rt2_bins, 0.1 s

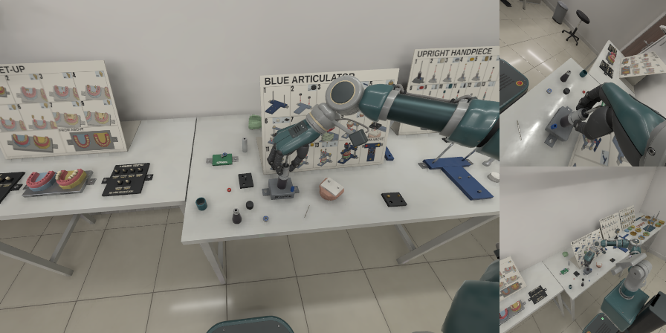R 469 -140 110, 1 4 -100, -10 99 4, 16, tips 15 30 124, 23 61 126, 6 61 125, -10 42 56, -22 42 50. Base. Head -6 49. Camera 130 -11 518, 65 -6 -75, -10 -100 0

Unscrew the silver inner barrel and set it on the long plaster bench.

0 128 128 128 128 128 169 252 128 128 128 128 128 128 128 128 128 128 128 128 128 128 128 128 128 128 128 128
